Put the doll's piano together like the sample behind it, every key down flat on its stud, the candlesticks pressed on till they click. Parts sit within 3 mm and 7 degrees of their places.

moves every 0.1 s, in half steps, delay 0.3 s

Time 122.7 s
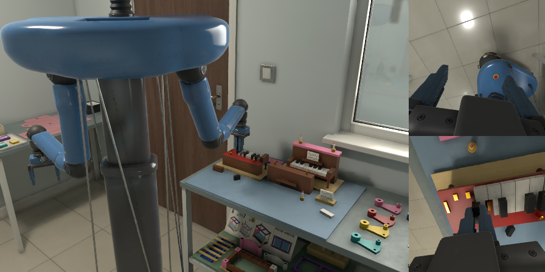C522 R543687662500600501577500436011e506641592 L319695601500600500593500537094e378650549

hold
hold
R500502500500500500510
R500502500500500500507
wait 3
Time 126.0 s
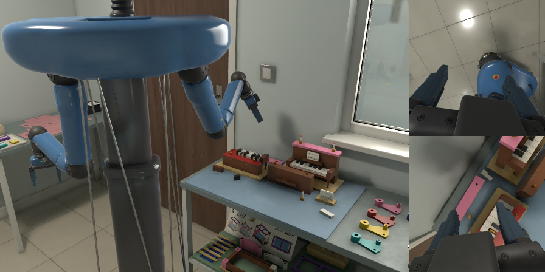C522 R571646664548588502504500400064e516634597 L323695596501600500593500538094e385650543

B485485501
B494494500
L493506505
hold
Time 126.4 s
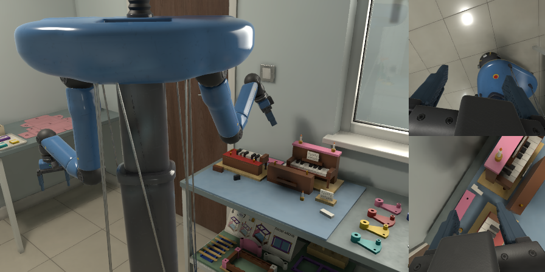C522 R585646651547588503504501400064e527634588 L337694584500600500593500538094e396650533

hold
hold
hold
hold
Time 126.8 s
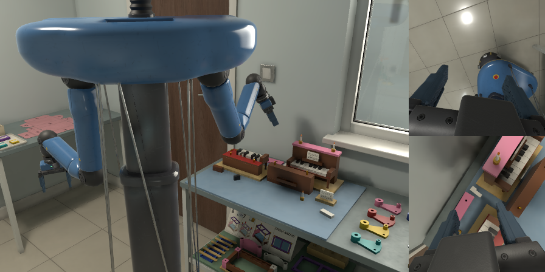C522 R584646652547588502505500400064e527634588 L336695585500600500593500538094e396650533

hold
hold
hold
hold
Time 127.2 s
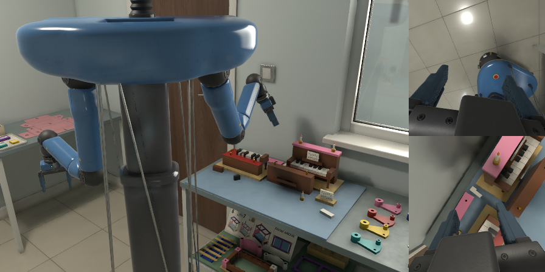C522 R585646651547588502504500400064e527634588 L337694584500600500593500538094e396650533

R502508498e500508500 L502508500e500508500
R502524498e500524500 L500522500e500524500
R500538500e500538500 L500538500e500538500
R498548502e498544498 L500550500e502542500
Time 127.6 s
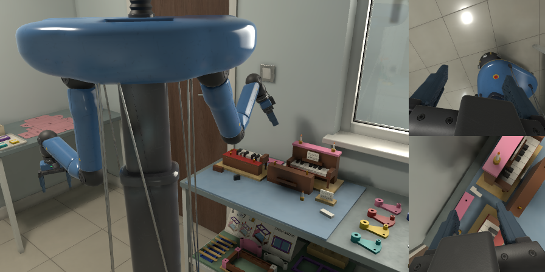C522 R584646652547588502504500400064e527635588 L337695585500600500593500538094e396651533

R498550502e497544496 L500550500e502542498
R500544500e500542498 L500544500e500540500
R502540498e500540500 L500540498e500540500
R502536498e500540500 L500536498e500540500
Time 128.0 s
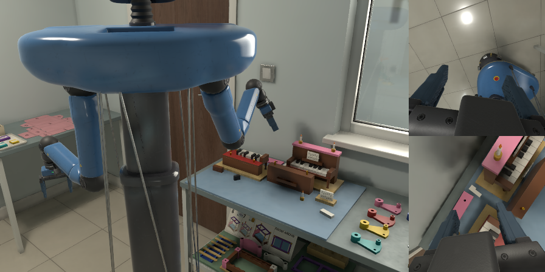C522 R584655652547588502504500400064e527644587 L337704585500600500593500538094e396659533

R500538500e500540500 L500538500e500540500
R500534500e500538502 L500534500e498540500
R500520500e503530506 L500522500e498534502
R500504500
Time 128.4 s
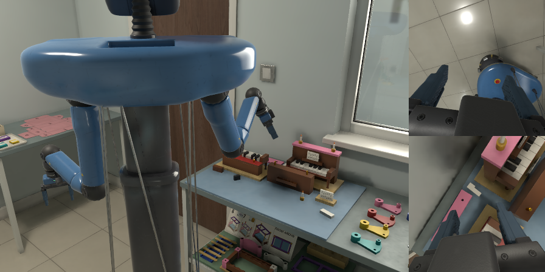C522 R585664652547588502504500400064e527653587 L337713584500600500593500538094e396668533

hold
hold
L500500500
hold
